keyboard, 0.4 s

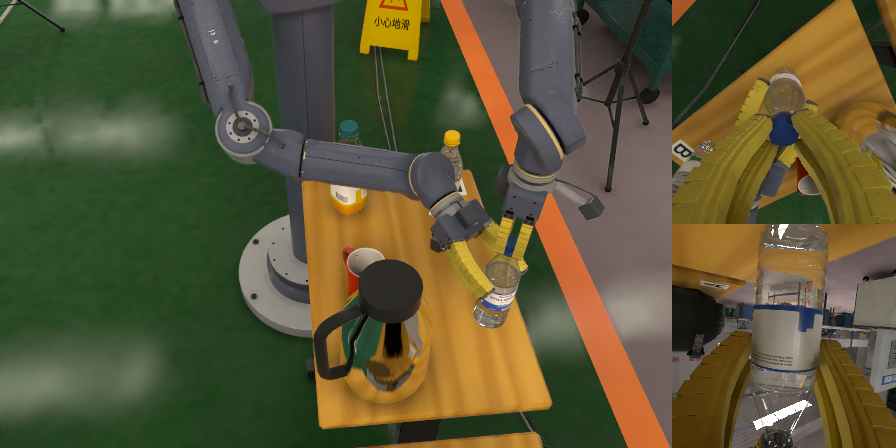R 285 864 652, 52 36 -78, 83 -1 55, 58. L 282 763 657, 0 100 0, -42 0 -91, 16. Camera 1731, -1 74 68, 100 1 0

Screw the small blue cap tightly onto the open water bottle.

R> x9 L> f1 z38
